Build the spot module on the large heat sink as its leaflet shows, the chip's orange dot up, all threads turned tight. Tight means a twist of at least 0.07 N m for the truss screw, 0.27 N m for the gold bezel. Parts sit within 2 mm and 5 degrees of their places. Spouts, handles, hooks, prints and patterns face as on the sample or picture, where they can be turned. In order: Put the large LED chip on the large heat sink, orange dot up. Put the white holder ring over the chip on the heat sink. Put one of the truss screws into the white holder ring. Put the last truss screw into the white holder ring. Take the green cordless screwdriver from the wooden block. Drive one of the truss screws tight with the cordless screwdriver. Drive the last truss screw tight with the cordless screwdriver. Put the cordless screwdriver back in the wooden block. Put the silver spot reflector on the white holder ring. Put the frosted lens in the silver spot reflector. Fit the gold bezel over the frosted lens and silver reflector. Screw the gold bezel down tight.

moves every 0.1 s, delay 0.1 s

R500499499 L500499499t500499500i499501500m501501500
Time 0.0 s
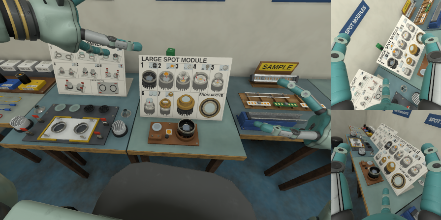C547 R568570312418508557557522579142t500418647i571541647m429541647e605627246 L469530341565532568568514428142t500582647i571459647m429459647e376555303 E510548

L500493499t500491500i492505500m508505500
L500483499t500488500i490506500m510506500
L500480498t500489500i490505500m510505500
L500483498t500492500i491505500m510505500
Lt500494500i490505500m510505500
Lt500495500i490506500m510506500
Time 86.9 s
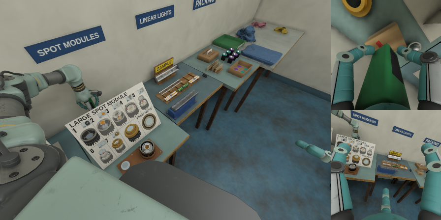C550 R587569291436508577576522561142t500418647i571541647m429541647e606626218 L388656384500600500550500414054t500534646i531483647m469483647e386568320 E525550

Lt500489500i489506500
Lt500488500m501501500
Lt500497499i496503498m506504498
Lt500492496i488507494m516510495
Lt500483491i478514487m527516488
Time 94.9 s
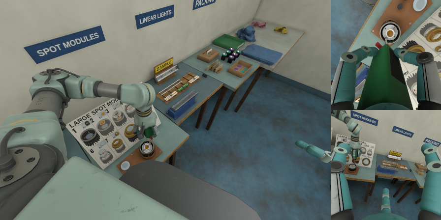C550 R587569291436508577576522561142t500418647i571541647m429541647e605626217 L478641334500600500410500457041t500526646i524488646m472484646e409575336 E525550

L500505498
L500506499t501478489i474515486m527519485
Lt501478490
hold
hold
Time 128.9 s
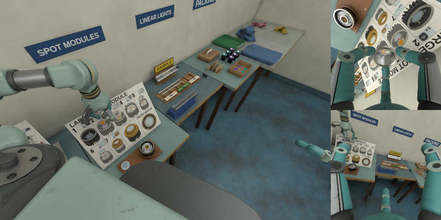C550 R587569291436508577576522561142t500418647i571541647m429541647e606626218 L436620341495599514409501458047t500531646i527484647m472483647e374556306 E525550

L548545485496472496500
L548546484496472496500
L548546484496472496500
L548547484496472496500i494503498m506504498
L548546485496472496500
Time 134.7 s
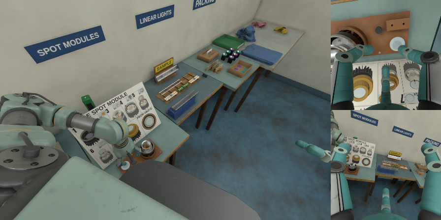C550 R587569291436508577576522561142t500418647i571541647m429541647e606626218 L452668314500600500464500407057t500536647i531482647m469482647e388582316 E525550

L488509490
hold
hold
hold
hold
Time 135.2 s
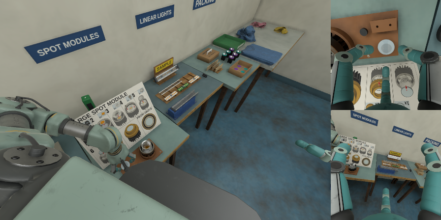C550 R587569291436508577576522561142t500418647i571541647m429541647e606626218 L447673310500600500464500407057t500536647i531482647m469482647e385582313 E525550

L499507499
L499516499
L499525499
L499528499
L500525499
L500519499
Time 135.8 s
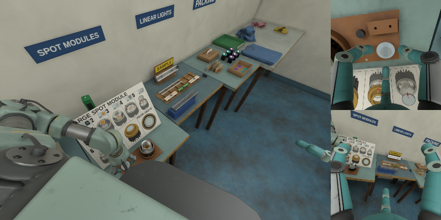C550 R587569291436508577576522561142t500418647i571541647m429541647e606626218 L446679310499600500464500407057t500536647i531482647m469482647e386585313 E525550

hold
hold
hold
hold
hold
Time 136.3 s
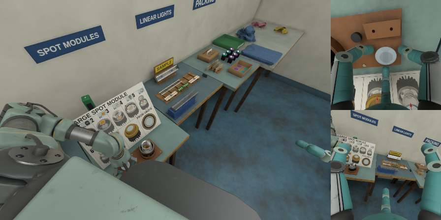C550 R587569291436508577576522561142t500418647i571541647m429541647e606626218 L446684310499600500463500407057t500536647i531482647m469482647e387588313 E525550

L500499499t500494500i495503500m505503500
hold
hold
Li499501500m501501500
Lt500495498i495503498m506503498
Lt500498500i497502500m503502500
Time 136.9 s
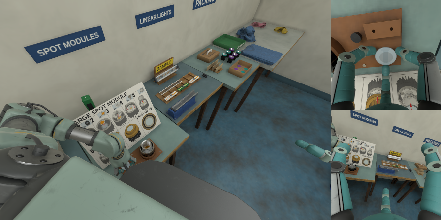C550 R587569291436508577576522561142t500418647i571541647m429541647e606626218 L447684310499600500464500407046t500530647i527485647m473485647e387588313 E525550

Lt500497499i496502499m504502499
Lt500496499i495503498m505503498
Li495503498m505503498
hold
hold
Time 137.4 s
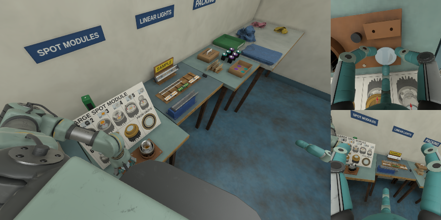C550 R587569291436508577576522561142t500418647i571541647m429541647e606626218 L447684310499600500464500407042t500529646i525486646m475486646e387588313 E525550

L500496499
L500491499
L500482499
L500473500
L503463502
L508456506
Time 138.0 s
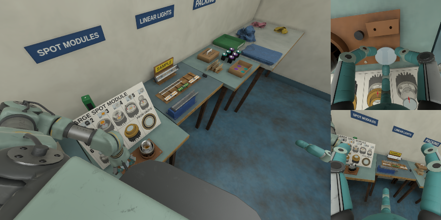C550 R587569291436508577576522561142t500418647i571541647m429541647e606626218 L447679310500600500464500407042t500529646i525486646m475486646e386586313 E525550

L517454512
L527455519
L537461526
L545469531
L549480535
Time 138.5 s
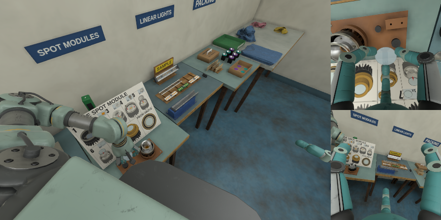C550 R587569291436508577576522561142t500418647i571541647m429541647e606626218 L455663316500600500464500407042t500529646i525486646m475486646e388581317 E525550

L550489536
L546495533
L538499527
L526500518
hold
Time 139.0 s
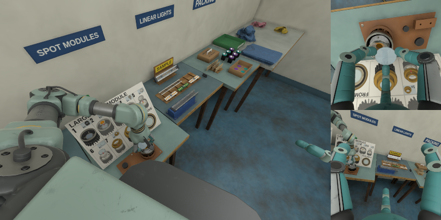C550 R587569291436508577576522561142t500418647i571541647m429541647e605626218 L471660329499600500464499407042t500529646i525486646m475486646e402585328 E525550

hold
hold
L500499500500500499500
hold
hold
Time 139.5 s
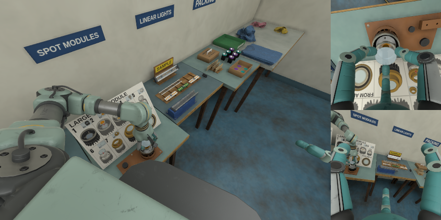C550 R587569291436508577576522561142t500418647i571541647m429541647e606626218 L474660330500600500463500407042t500529646i525486646m475486646e405586330 E525550

hold
L499502499
L499505499
L499509498
L499510498
L500509499
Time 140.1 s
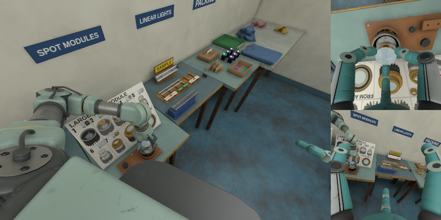C550 R587569291436508577576522561142t500418647i571541647m429541647e606626218 L474662331500600500464500407042t500529646i525486646m475486646e405587329 E525550

L500507499i496504499m503503499
hold
hold
hold
hold
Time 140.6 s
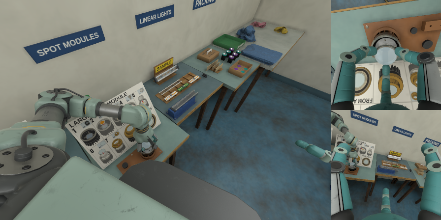C550 R587569291436508577576522561142t500418647i571541647m429541647e606626218 L474664330500600500464500407042t500529646i525486646m475486646e405588329 E525550

Lt500497499i497502499m503502499
Lt500499500i499501500m501501500
Lt500501500i501500500m499500500
Lt500502500i502499500m498499500
Lt500503500i503498500m497498500
Lt500504500i503498500m496498500
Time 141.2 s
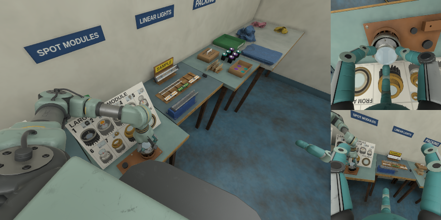C550 R587569291436508577576522561142t500418647i571541647m429541647e606626218 L474665330500600500463500407045t500531647i527485647m473485646e405588328 E525550

Li503498500m497498500
hold
Li501499500m499499500
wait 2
L498493500501501500500
L495486501t500504500i503498500m497498500
L488474505502503501500t500508500i507495500m493495500
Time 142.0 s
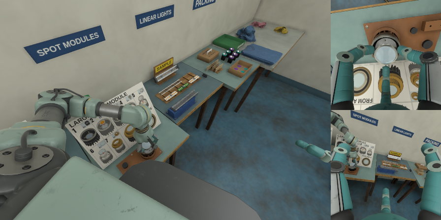C550 R587569291436508577576522561142t500418647i571541647m429541647e606626218 L474664330500600500463500407053t500535647i530483647m470483646e405588328 E525550

L480464509504504501500
L470456514505507502500t500505500
L463451517507508502500i502499500m498499500
L458448520507509502500
L456447521508510502500
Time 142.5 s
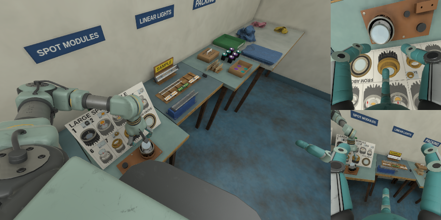C550 R587569291436508577576522561142t500418647i571541647m429541647e606626218 L465650335499600506457505410069t500543647i537479647m463479646e398579327 E525550

L455447521507510503500
L455447521508510503500
L455447520507510504500
L455447521508510503500
L455448520507510504500
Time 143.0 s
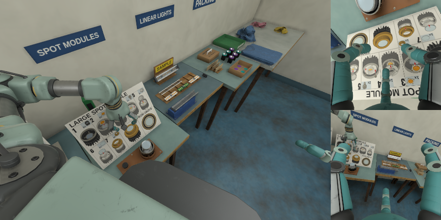C550 R587569291436508577576522561142t500418647i571541647m429541647e606626218 L448631344497599515445511417069t500543647i537479647m463479646e384565318 E525550

L457449520507510504500
L462455517506508504500
L469462514505507503500
L479475509
hold
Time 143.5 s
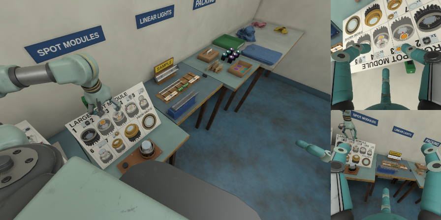C550 R587569291436508577576522561142t500418647i571541647m429541647e606626218 L434614351495597524436515425069t500543647i537479647m463479646e374555306 E525550

hold
hold
hold
L500498499501500500500
hold
L500498498
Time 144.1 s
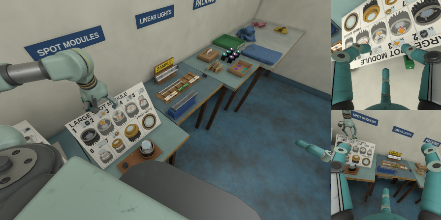C550 R587569291436508577576522561142t500418647i571541647m429541647e606626218 L432612352495597525435515426069t500543647i537479647m463479646e373553304 E525550

hold
B501500500
B508498495
B521494488
B533490481
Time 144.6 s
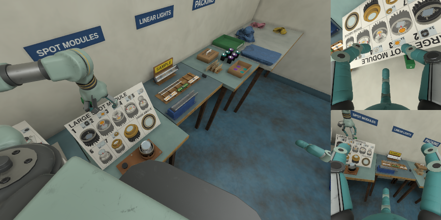C550 R587569292436508577576521561142t500418647i571541647m429541647e607626219 L432612352495596526435516426069t500543647i537479647m463479646e373553304 E525550

B539489478
B535490479
B525493486
hold
hold
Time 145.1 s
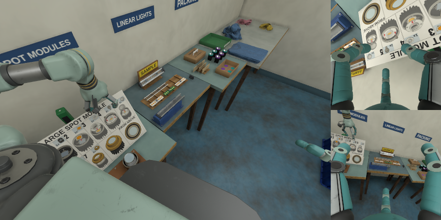C550 R587570290436508577576523561142t500418647i571541647m429541647e603625214 L431612351494597524434515426069t500543647i537479647m463479646e369553300 E525550

hold
hold
hold
hold
hold
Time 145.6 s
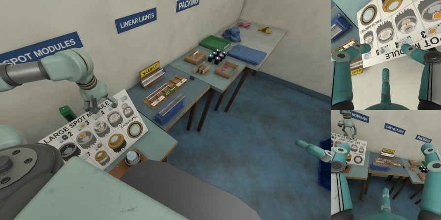C550 R588569292436508577576522561142t500418647i571541647m429541647e607626219 L432612353495597526435516426069t500543647i537479647m463479646e374553305 E525550

hold
hold
hold
hold
hold
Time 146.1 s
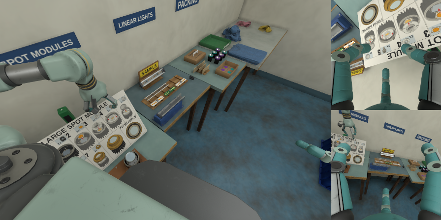C550 R587569291436508577576522561142t500418647i571541647m429541647e606626218 L432612352495597526435516426069t500543647i537479647m463479646e373553304 E525550

hold
hold
L491498507499501500500
L479497516497503500500
L464496529495505500500
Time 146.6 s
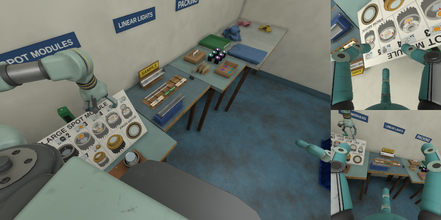C550 R587569291436508577576522561142t500418647i571541647m429541647e606626218 L431612352495597525434515426069t500543647i537479647m463479646e373553303 E525550

L453497540493507500500
L447498547492508500500
L444501550491509500500
L447511547491509500500
L451524542491510500500
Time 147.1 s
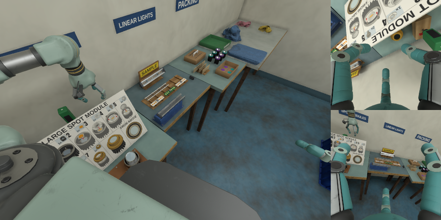C550 R587569291436508577576522561142t500418647i571541647m429541647e606626218 L414612368497599516428508431069t500543647i537479647m463479646e372553302 E525550

L457539536491510500500
L461552532492510499500
L466560528493509499500
L471566524493508499500
L478570517495506500500
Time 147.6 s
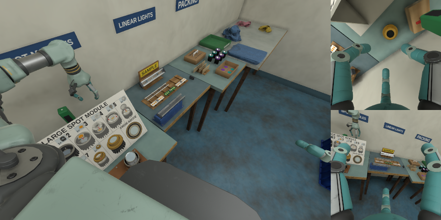C550 R587569291436508577576522561142t500418647i571541647m429541647e606626218 L398628381500600504420502440069t500543647i537479647m463479646e378558311 E525550

L486573511
L492575505499502501500e524532520
L496574501
L498566499
L499554499
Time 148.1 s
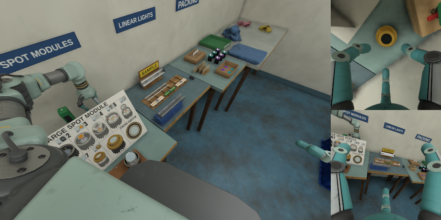C550 R587569291436508577576522561142t500418647i571541647m429541647e606626217 L393656385500600499417500444069t500543647i537479647m463479646e386570319 E525550

L500536498
hold
hold
hold
L501499499
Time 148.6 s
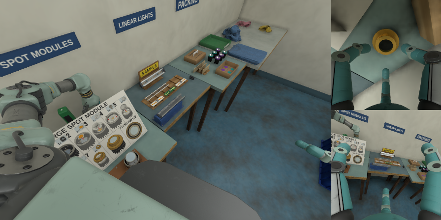C550 R587569291436508577576522561142t500418647i571541647m429541647e606626217 L393668385500600500417500444069t500543647i537479647m463479646e391577321 E525550

hold
hold
L501505499
L501513498
L501524498
L500531498
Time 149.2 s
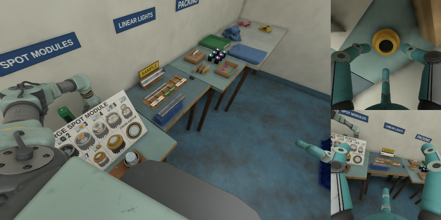C550 R587569291436508577576522561142t500418647i571541647m429541647e606626217 L393670385500600500417500444069t500543647i537479647m463479646e392578322 E525550

L501532498
L500528498
L500521498
L501514498
hold
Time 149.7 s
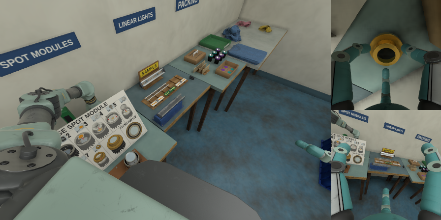C550 R587569291436508577576522561142t500418647i571541647m429541647e606626217 L393681385500600500417500444069t500543647i537479647m463479646e398586324 E525550

L501503498
hold
hold
hold
hold
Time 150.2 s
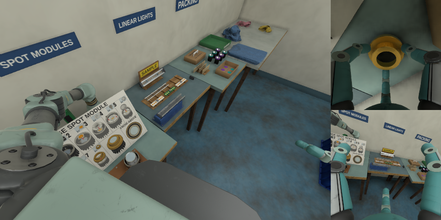C550 R587569291436508577576522561142t500418647i571541647m429541647e606626217 L393683385500600500417500444069t500543647i537479647m463479646e400588324 E525550

hold
hold
L501497498
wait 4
Lt500491500i493504500m507504500
Lt500488500i490506500m510506500
Lt500491500i493504500m507504500
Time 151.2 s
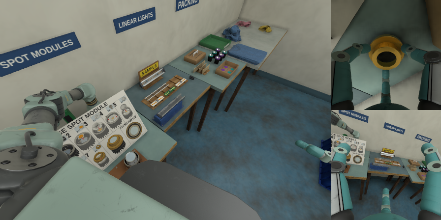C550 R587569291436508577576522561142t500418647i571541647m429541647e606626217 L393683385500600500417500444067t500541647i536479647m464479646e399588324 E525550

Lt500494498i491505498m508505498
Lt500486495i481511493m519511493
Lt500477491i471517486m529517486
Lt500477491i471517485m529517486
hold
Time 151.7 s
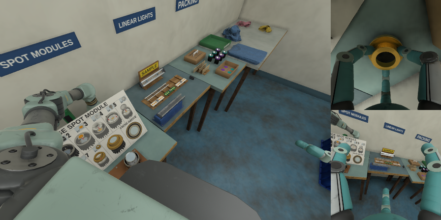C550 R587569291436508577576522561142t500418647i571541647m429541647e606626217 L393683385500600500417500444052t500534646i530483646m470483646e399588324 E525550

hold
L501494499
L501488498
L500475499
L500462498
L500446498
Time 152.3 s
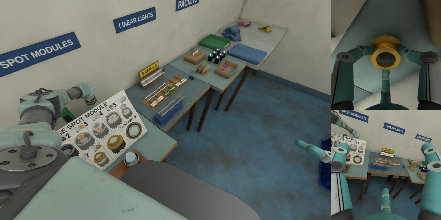C550 R587569291436508577576522561142t500418647i571541647m429541647e606626217 L393680385500600500417500444052t500534646i529483646m470483646e398586323 E525550

L501434498
L501425498
L501420498
L501418498
L502418498
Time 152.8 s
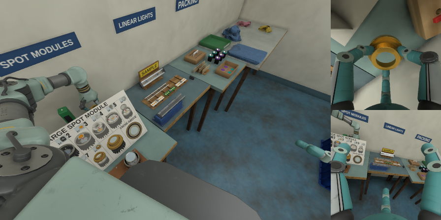C550 R587569291436508577576522561142t500418647i571541647m429541647e606626217 L394655385500600500417500444052t500534646i529483646m470483646e387572319 E525550

L506419494502499500500
L511420490504498500500
L518422485508496501500
L525426480510494502500
L533434474512493502500
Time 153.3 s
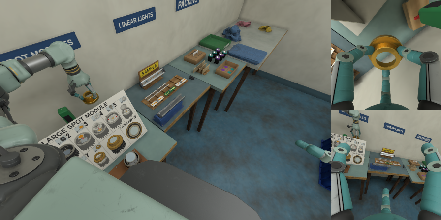C550 R587569291436508577576522561142t500418647i571541647m429541647e606626217 L397626382499600505419502442052t500534646i529483646m470483646e379560313 E525550

L540445469513493502500i472518486m529516486
L549461463514493501500
L556475458514493501500
L561486454514492500500
L563492453513493500500
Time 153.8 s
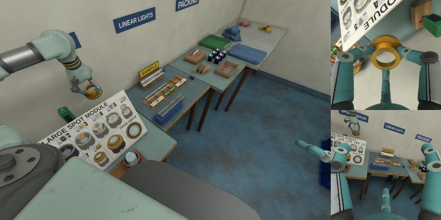C550 R587569291436508577576522561142t500418647i571541647m429541647e606626218 L413609372495597522424511436052t500534646i529483646m471483646e373553304 E525550

L558495457511494500500
L549496464509495499500
L533497475506496499500
hold
hold
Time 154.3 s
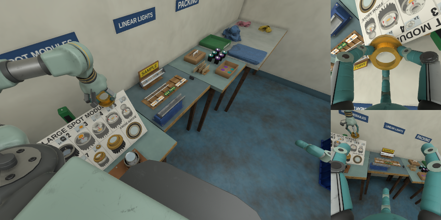C550 R587570291436508577576522561142t500418647i571541647m429541647e606626218 L432607359493594534429519432052t500534646i530483646m471483646e373554305 E525550

hold
hold
hold
B499500501
B490502506
R500499498 B476505515
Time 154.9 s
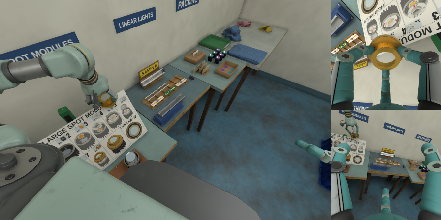C550 R587570291436508577576522561142t500418647i571541647m429541647e606626217 L433607358493594535430520432052t500534646i530483646m471483646e374554306 E525550

B463508523
B460509526
B468507521
B483504511
hold
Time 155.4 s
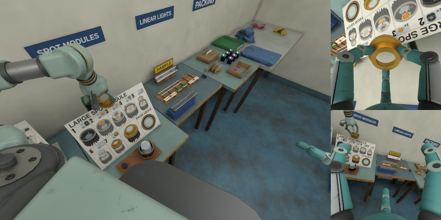C549 R587568291437508577576521561142t500418647i571541647m429541647e609626221 L433607358494593536430521432052t500534646i530483646m471483646e377554309 E525550

hold
hold
hold
hold
hold
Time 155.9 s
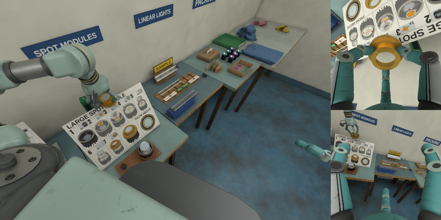C550 R587570291436508577576523561142t500418647i571541647m429541647e604626216 L432608357493594534429519432052t500534646i530483646m471483646e372554304 E525550

hold
hold
hold
hold
hold
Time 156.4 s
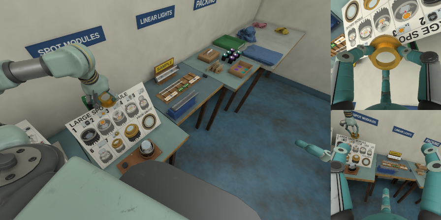C550 R587570292436508577576522561142t500418647i571541647m429541647e606626218 L433607358493594535430520432052t500534646i530483646m471483646e374554306 E525550

L499498497501500500500
hold
L500500497500500500500
L507507494498498499500
L516515490496496498500
